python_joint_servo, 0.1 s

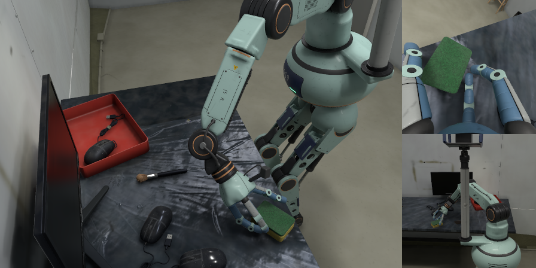R joints -35 70 61 -123 -58 143, 379 534 785, -43 63 -65, 83 56 0, 65, tips 0 -98 139, 10 6 147, -10 6 147. Torso joints 278. Camera 632 981 1544, -17 -72 -67, -97 24 -2
arm.servo_j([-0.616, 1.221, 1.067, -2.154, -1.016, 2.494])
arm.gripper.move(0.065)
arm.move_thumb(0.000, -0.098, 0.139)
arm.move_index(0.010, 0.006, 0.147)
arm.move_middle(-0.010, 0.006, 0.147)
torso.move(0.278)

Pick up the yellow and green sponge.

arm.servo_j([-0.616, 1.233, 1.059, -2.152, -1.012, 2.489])
